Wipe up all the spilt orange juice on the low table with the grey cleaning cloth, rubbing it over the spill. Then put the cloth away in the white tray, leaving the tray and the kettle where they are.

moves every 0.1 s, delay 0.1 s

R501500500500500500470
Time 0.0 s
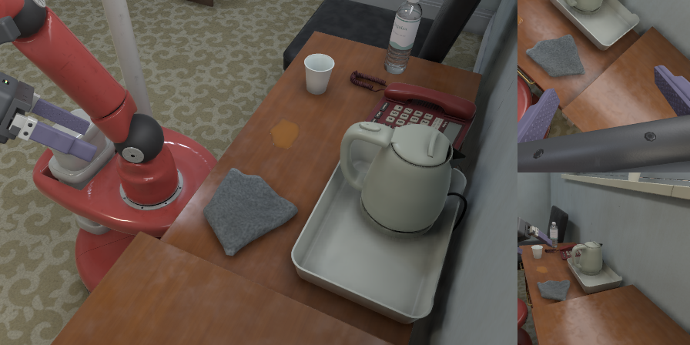C550 R445611357577564504539458418110e394606435

R505507503501502501500
R512517509503505504500
R519528515504509506500
R524537519505512508500
R526542521506513509500e501502533
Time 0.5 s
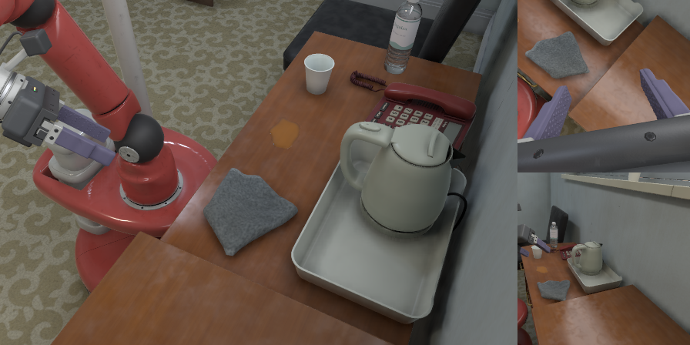C550 R451619361573568500533464413080e397605442

R528543522507514509500e499503529
R528544522507514508500
R527544522507514508500
R526543522507513509500
R526543522507513509500
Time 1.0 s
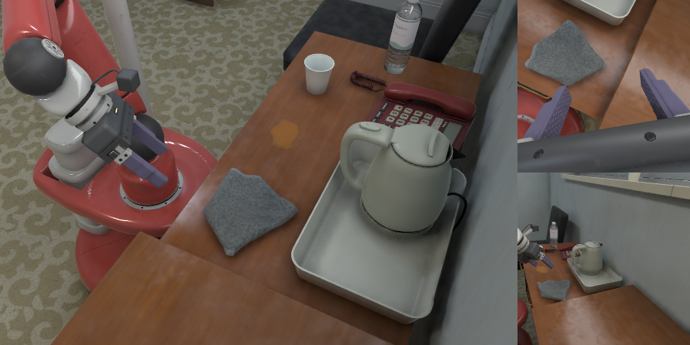C550 R465642373561579492514479403080e398606457

R527543522507513509500
R527543522506514509500
R527543522506514509500
R526543522507514509500
R526543522507513508500
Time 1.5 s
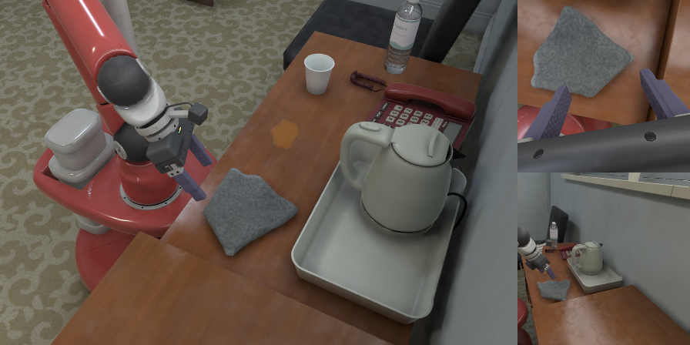C550 R479665385545589489492491401080e404605463

R526543523507513508500
R522537520506512507500
R517529515505509506500
R510517509503506503500
R505507504
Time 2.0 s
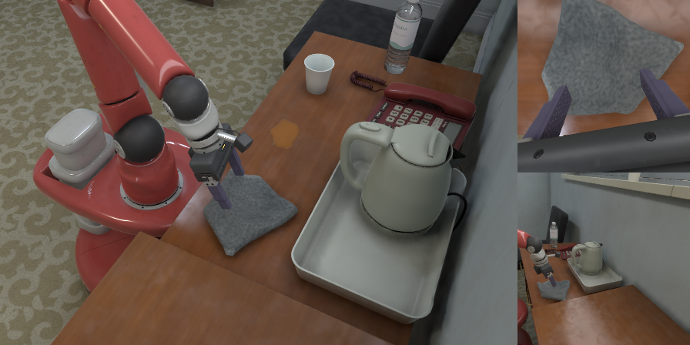C550 R490684395531595491473499404080e414602461

hold
hold
hold
hold
hold
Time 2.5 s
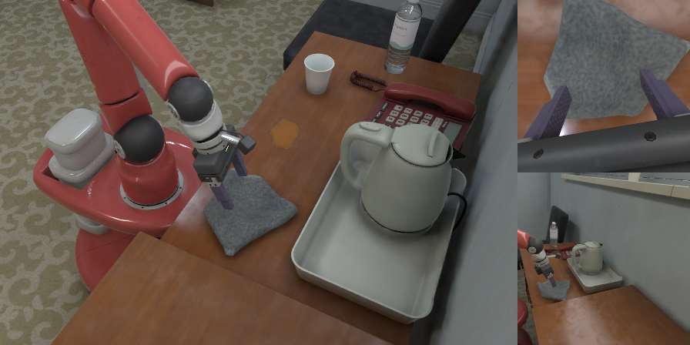C550 R491685395531595491472500404080e415602460

R500499499
hold
hold
R500502499
R503511498
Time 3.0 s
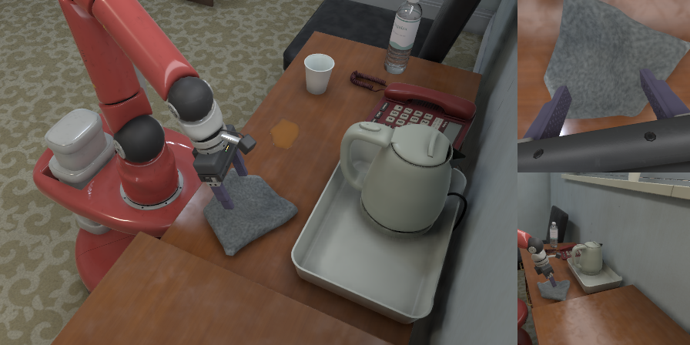C550 R491685395531595491472500404080e415602460

R506520497
R507524496
R507523497
R505518498
R504513498500500500500
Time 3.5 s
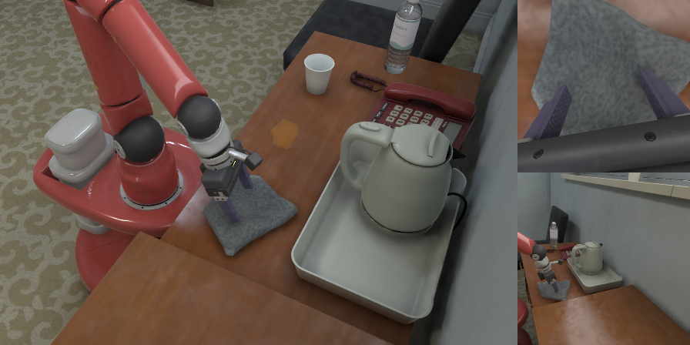C550 R494695394530595491472500404080e420600454

R503511498
R503510499
R502506499
hold
hold
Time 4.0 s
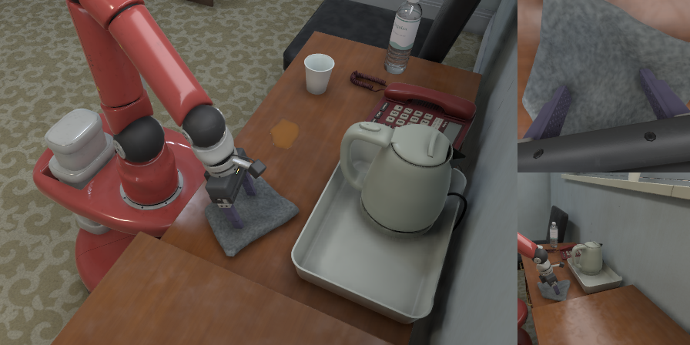C550 R495699393530595491472500404080e423599451

hold
R500502500500500500490
R500501500500500500490
R501501500501500500490
R500501499501500500490
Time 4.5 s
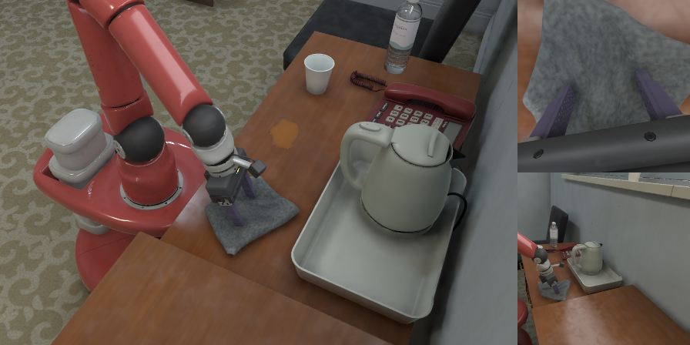C550 R495699394530595491472500404067e423599451

R500501499500500500490
R499501500500500500490
R500501500500500500490
R500501500500500500490
R500501500500500500490
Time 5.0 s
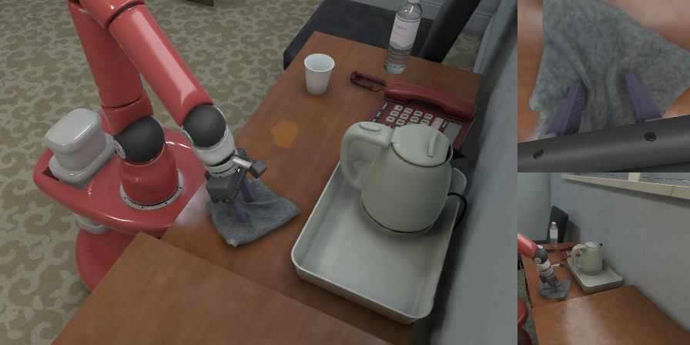C550 R495699393531595490471499404041e423599451

R499501500501500500490
R499501500501500500490
R499501500500500500490
R500501500500500501490
R500501500501500501490
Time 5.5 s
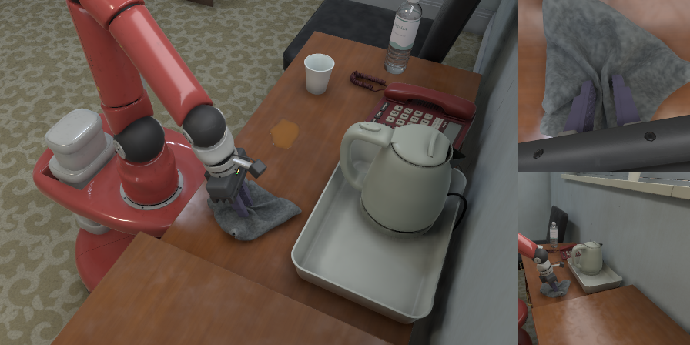C550 R495699393531595490471499404018e423599451

R500501500501500500491
R499501500500500500494
R499501500500500500495
R499501500500500500495
R500499501500500500495
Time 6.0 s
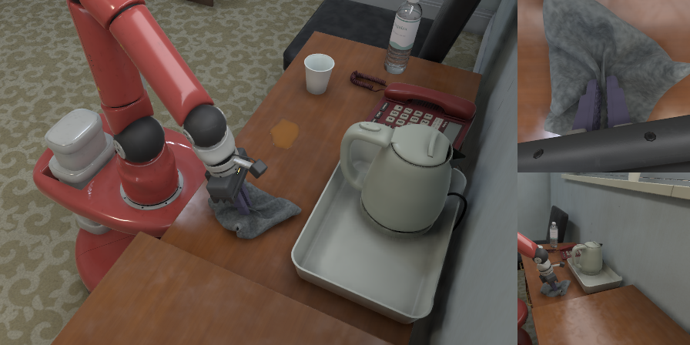C550 R495699393530595491472500404009e423599451

R501488504500498500500
R503475509501497500500
R505463515501496500500e482504514
R508458520500495500500
R510463527500493500500
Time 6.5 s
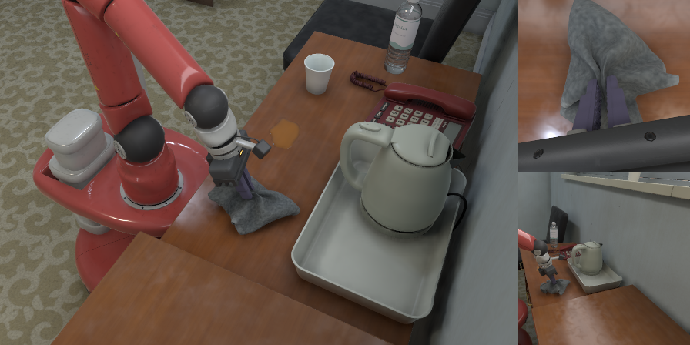C550 R497687398531595492476500403009e419600455

R513472535500491500500
R517483543500487499500
R519492548501484499500
R520499551501483500500
R520502553501484500500
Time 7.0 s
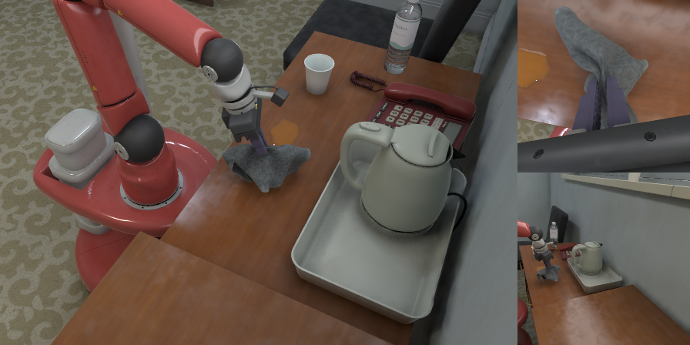C550 R505677419532595499497500400009e412602460

R520503554501484499500
R520503553501484499500
R518506548500484499500
R515512541500485500500
R511523528501491500500
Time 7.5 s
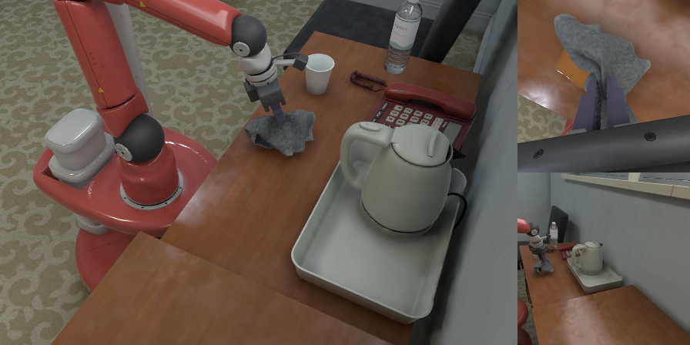C550 R515680446531595507525499403009e414602457

R507533516501496500500
R503534507
R500530502
R499523500
R499517499
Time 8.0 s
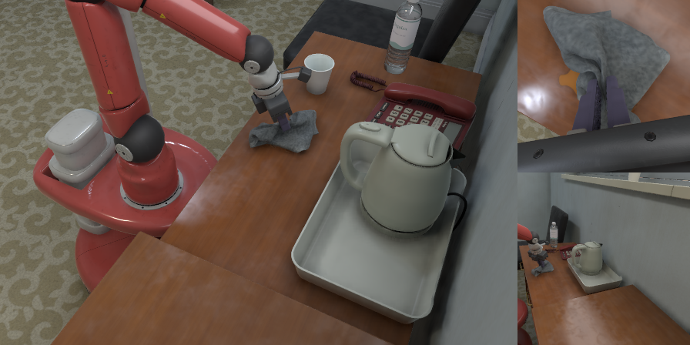C550 R518695453531595510530500405009e422600452

R499508499
hold
hold
hold
hold
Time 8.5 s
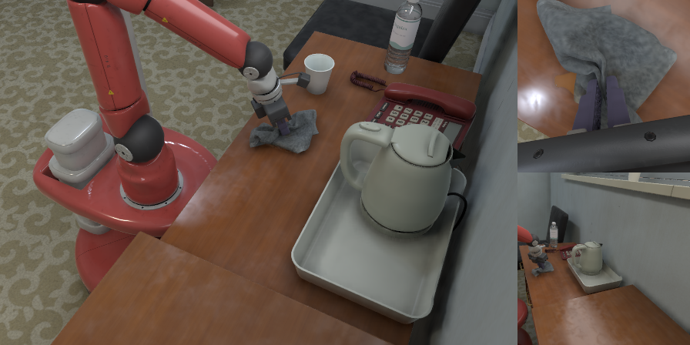C550 R518697453531595510530500405009e424599451

hold
hold
hold
hold
hold
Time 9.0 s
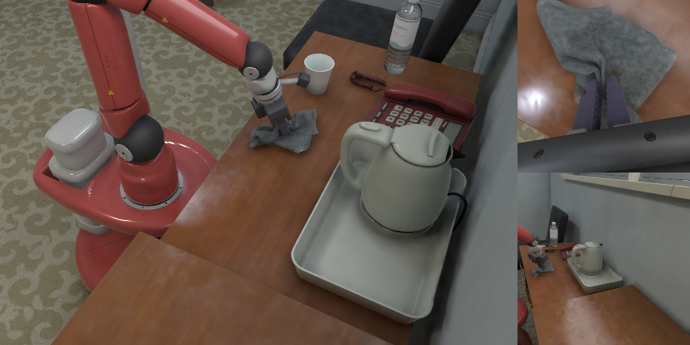C550 R518697453531595510530500405009e424599451

hold
hold
hold
hold
hold
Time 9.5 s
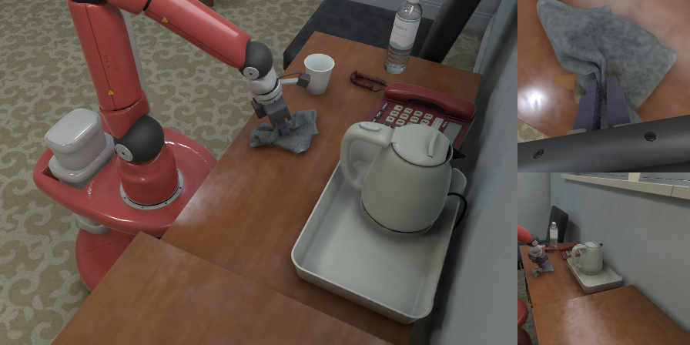C550 R518697453531595510530500405009e424599451

R499504506
R500503511
R506503507
R511503499
R511503489501500499500
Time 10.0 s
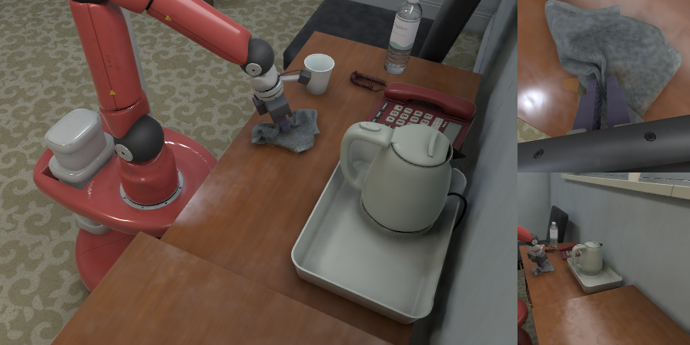C550 R519697455531595509530500405009e425599451

R506503482500500499500
R496502480
R487503482
R480503491499499501500
R477502503
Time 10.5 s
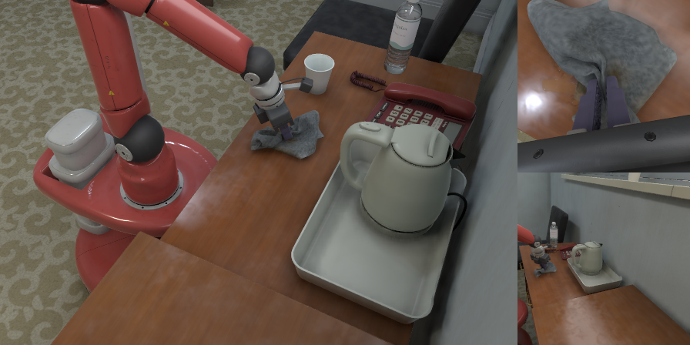C550 R519697448532594510529500404009e425599450

R483503516
R492503524
R506502525
R517502521
R525502507501500499500
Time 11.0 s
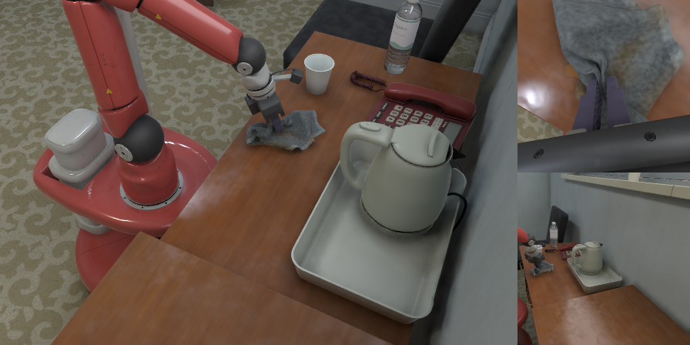C550 R515697457531595509530499405009e420600454

R526502492
R518502477
R507503467
R491502465
R477502471499500501500
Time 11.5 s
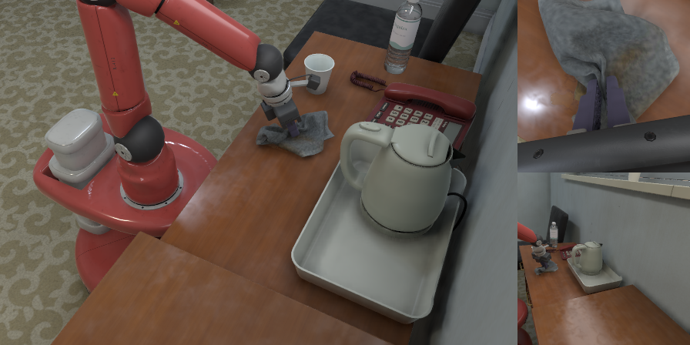C550 R523697450532594511530501405009e429599449

R468502490498499502500
R467503509
R477502527
R491502537
R508502539
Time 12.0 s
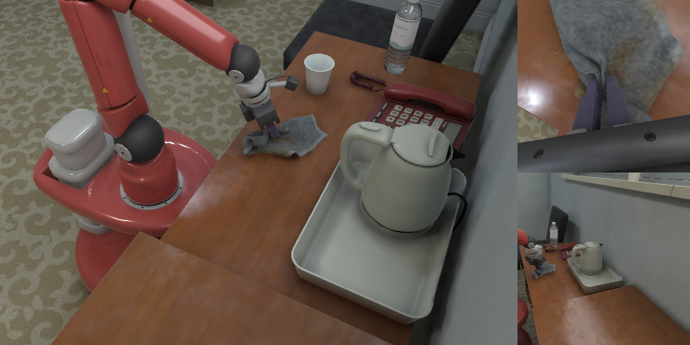C550 R511697452531595509530499405009e417601455

R522502532501500500500
R533502514502500499500
R537502495
R529502476
R516502463
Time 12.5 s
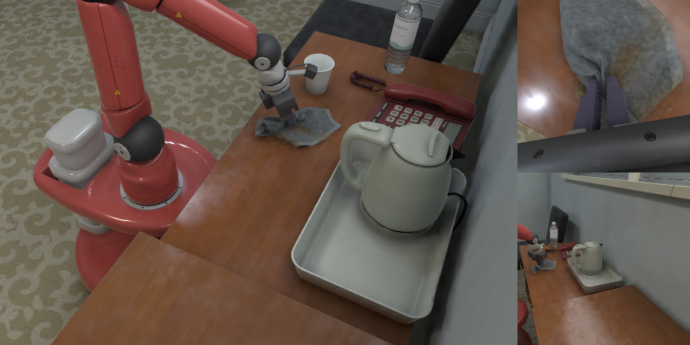C550 R524697460531595510530501405009e429599451

R500502457
R488502457
R474502466
R464502479498499501500
R461502499498499502500
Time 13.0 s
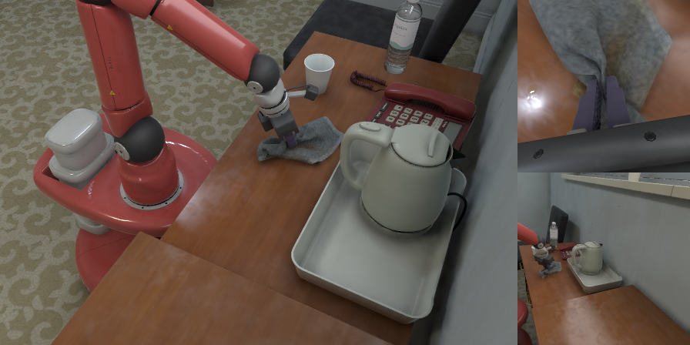C550 R520698442532594510529501404009e429599450

R465502518
R476502532e474506514
R488502540500499502500
R502502542
R513502541501500500500
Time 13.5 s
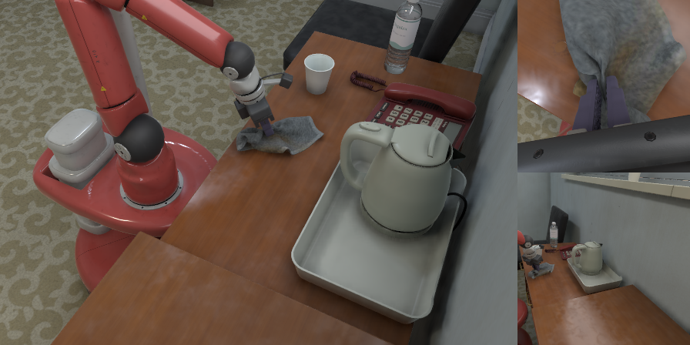C550 R508698454530595508530499405009e414602459

R525502533
R534502523501499498500
R539502505501499498500
R537502487
R529502470501500499500
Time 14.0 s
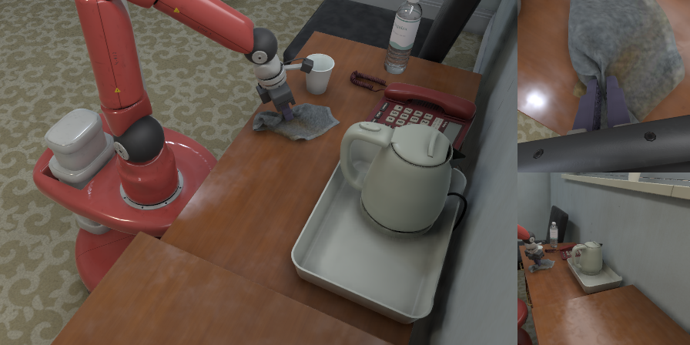C550 R523698465531594510530500405009e427599454

R519502461
R506502456
R495501455
R482501457
R473502463499499501500
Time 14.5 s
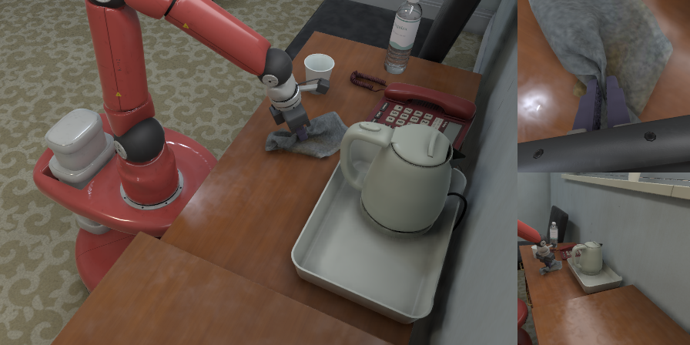C550 R528698446532594511530501404009e434599447

R464501476499499502500
R459501490499500503500
R461501509
R467501524499499502500
R478501536
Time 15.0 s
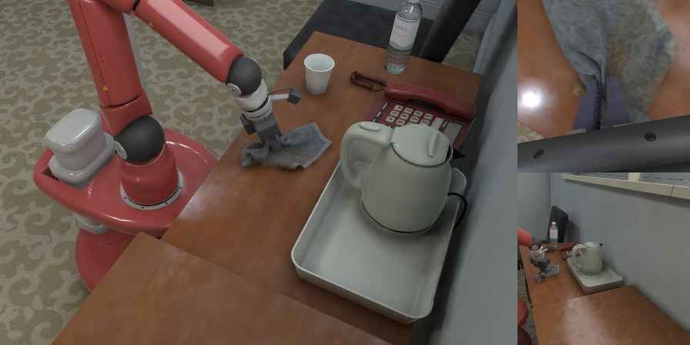C550 R511698441531595510529500404009e421601458

R489501541
R501501543
R510501542
R521501537501500499500
R530500529501500498500
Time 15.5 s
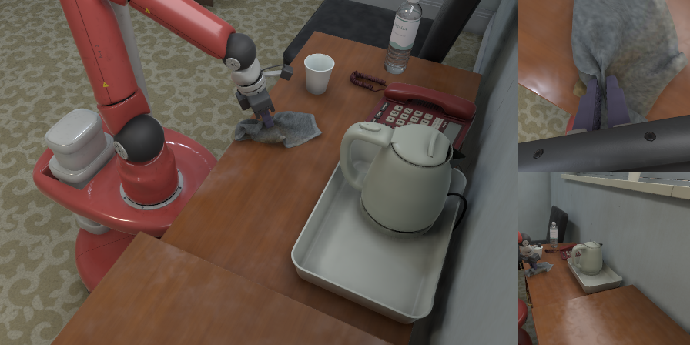C550 R509698462530595509530500405009e414603465

R538501514501499498500
R541501498501499498500
R535500480
R526500468
R515500459
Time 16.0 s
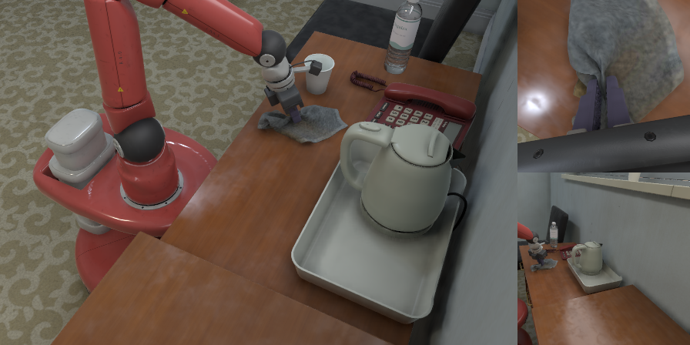C550 R527697463532594510530500405009e431599455

R505500455
R496498454
R490494456499501501500
R489481459499504502500
R489468463499508501500
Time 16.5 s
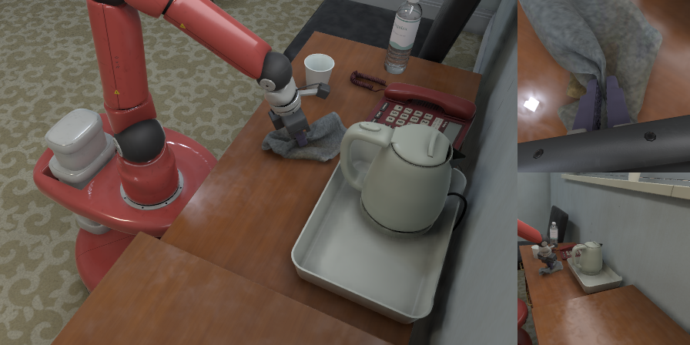C550 R527696441532594510529500404009e434599450

R487462465500511500500
R485464467500513500500
R483470468500516500500
R482476469500519501500
R480478468500520501500
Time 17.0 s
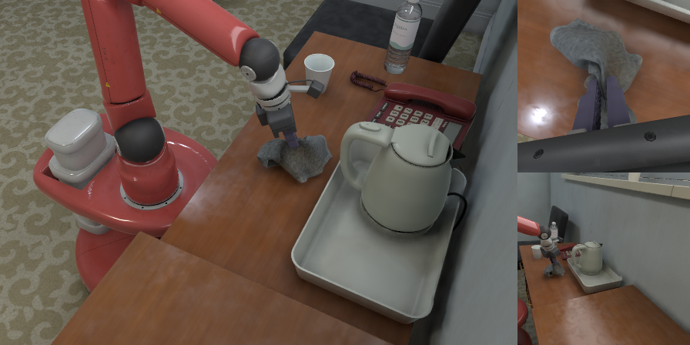C550 R520679423533595502506500400009e427601461

R478478466500520500500e490502507
R477477465499520500500e488501501
R477478467500519500500e489500497
R481482472500517500500e494501499
R486487479500513500500e496500499
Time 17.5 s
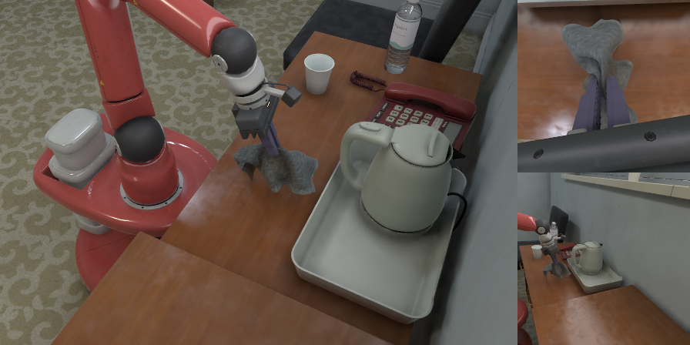C550 R509667406531595491472500404009e422602464

R492493488e498500499
hold
hold
R500500500500501500500
hold
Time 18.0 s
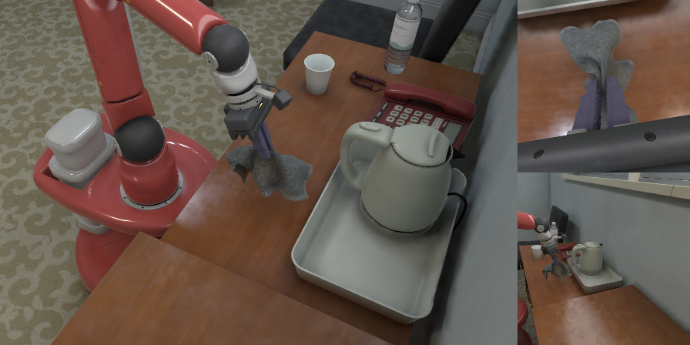C550 R506665402530595488464500407009e421602464

hold
R500499499500501500500
hold
hold
hold
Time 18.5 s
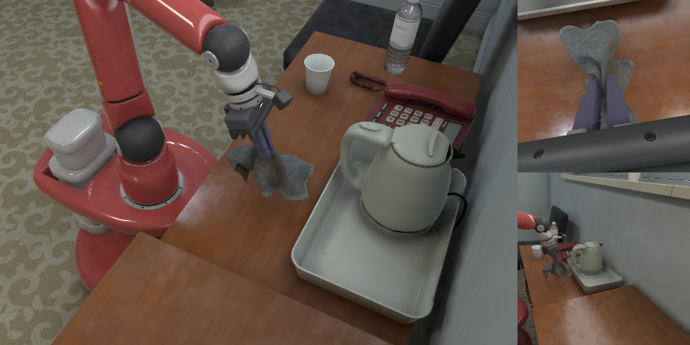C550 R506665402530595488463500407009e421602464

hold
hold
hold
hold
hold
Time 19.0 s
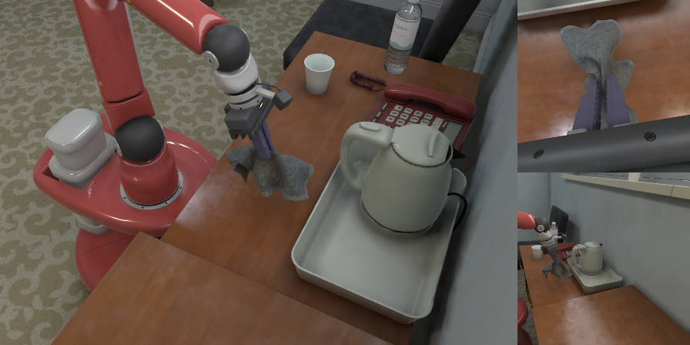C550 R506665402530595488463500407009e421602464

hold
hold
hold
hold
hold
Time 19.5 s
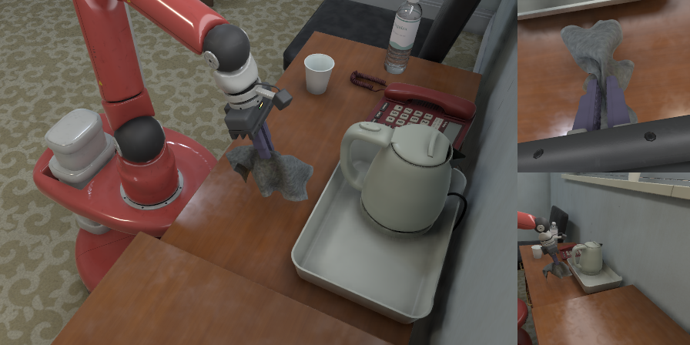C550 R506665402530595488463500407009e421602464

R505495488500499499500
R512489475499498498500
R520485463499497498500
R525483457499497497500
R531484455499496496500
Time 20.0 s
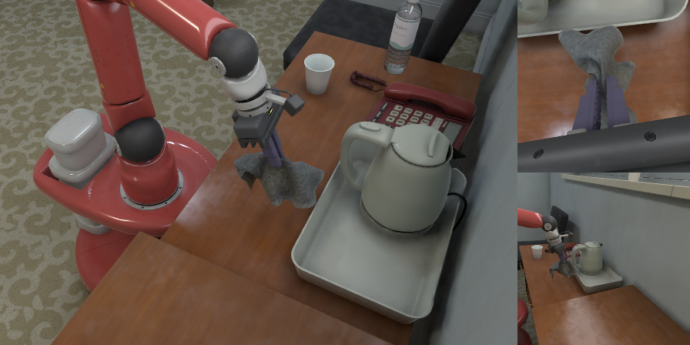C550 R512660391532594488467500406009e426600456

R536488457499496496500
R541493461499497497500
R543497465499497498500
R545501468499496498500
R545507470499496498500
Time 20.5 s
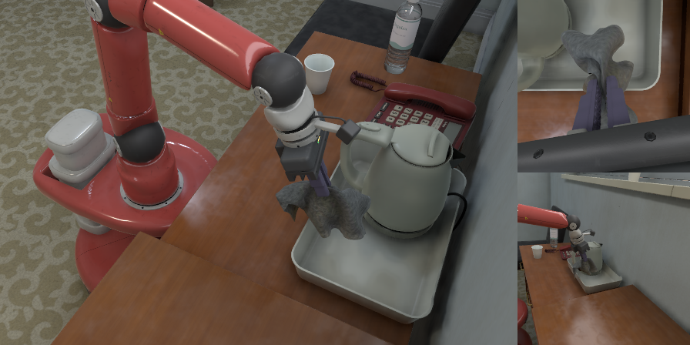C550 R533656371537592490474500404009e440599432

R541518474
R535529479499499498500
R525539485
R517545490
R510546495
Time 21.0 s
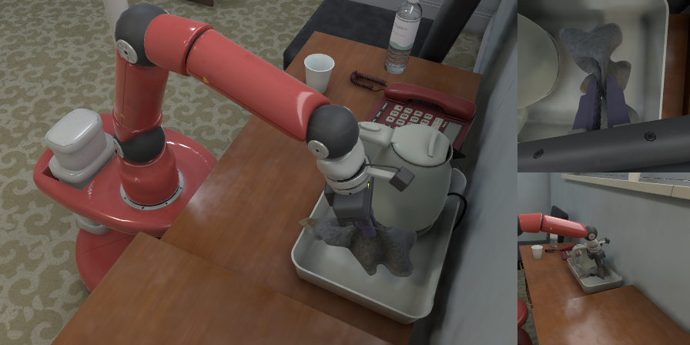C550 R551670359539591490477500403009e455606414

R505544497
R501537499
R499531500
R499525500
R499521500500499500500e503505490
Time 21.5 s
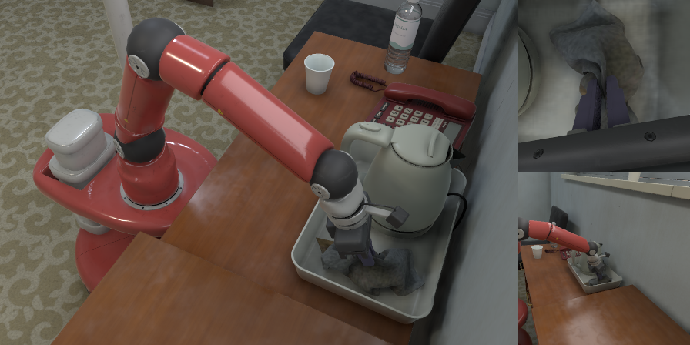C550 R554690358539591490476500403009e460609409

R499512501
hold
R500499501
R500499500
R500499500500500500540
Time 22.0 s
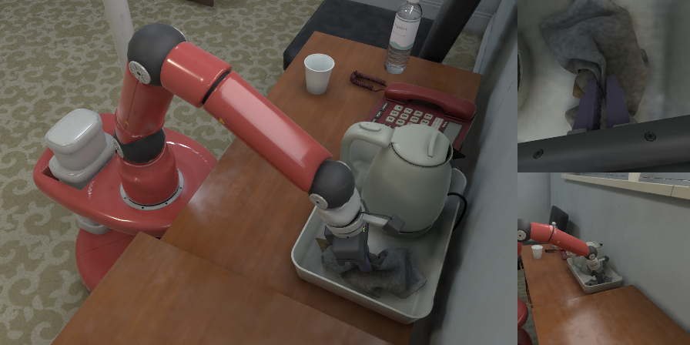C550 R554695358539591490477500403009e461610407

R499499500500500500540
R499499500500500500540
R499499500500500500540
R500499500500500500529
hold
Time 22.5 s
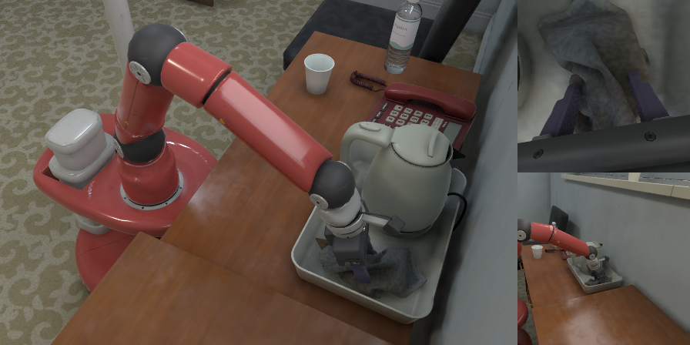C550 R554695358539591490477500403063e461610407

hold
hold
R499498501
R496492501
R493485502
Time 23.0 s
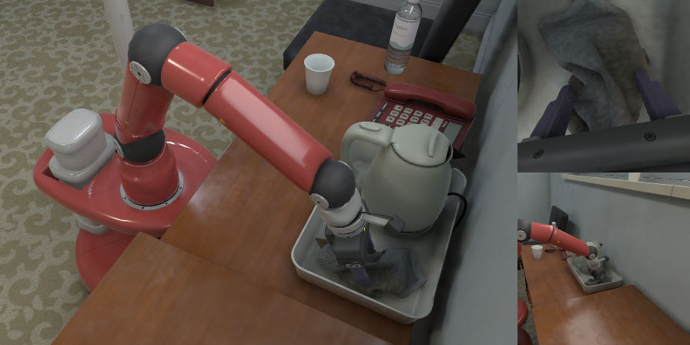C550 R554695358539591490477500403070e461610407

R492481502
R492481502
R490479501
R488474502
R485466503
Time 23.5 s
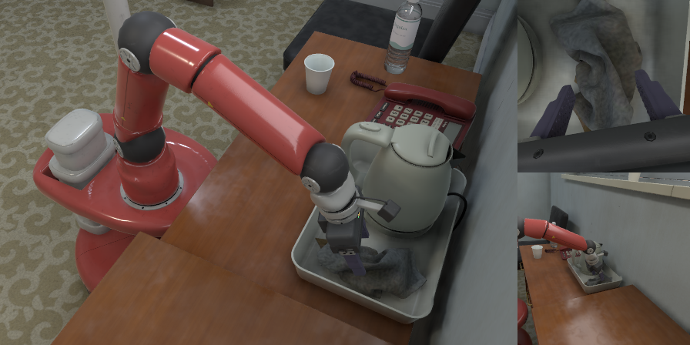C550 R549685359539591490477499403070e457607411

R482460505
R481457505
R481457504
R485465503
R489475502
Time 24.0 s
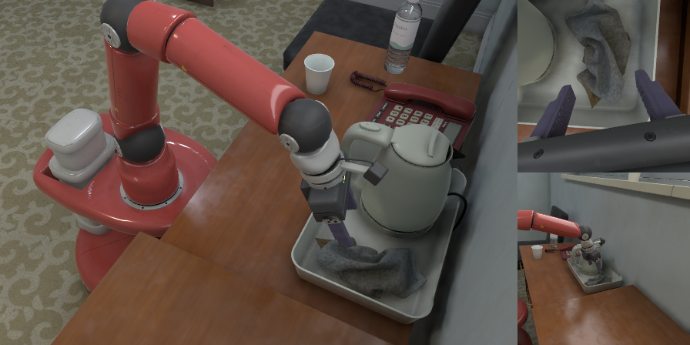C550 R540664361539591490477499403070e449603419

R494487501
hold
hold
R499500500
hold
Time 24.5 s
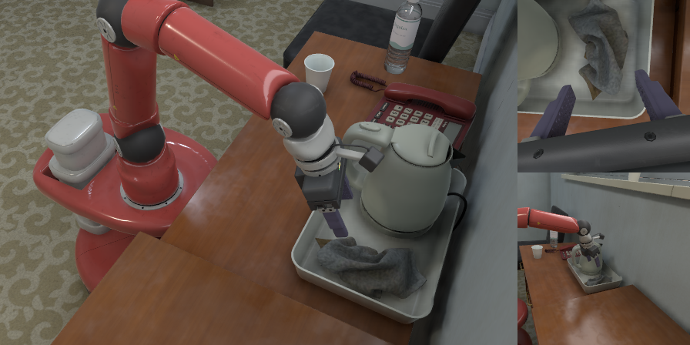C550 R539659362539591490477500403070e447602422

hold
hold
R498499500
hold
hold
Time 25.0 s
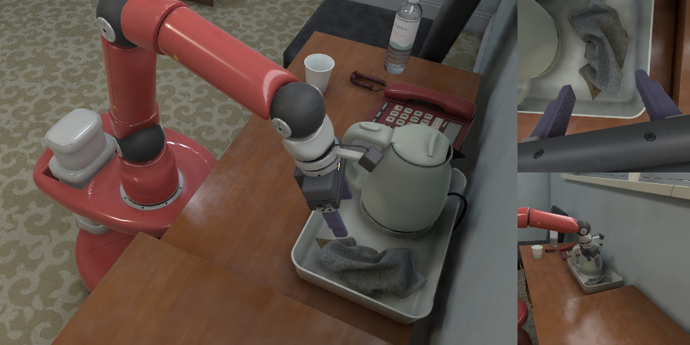C550 R538659362539591490477500403070e447602422

hold
hold
hold
hold
hold
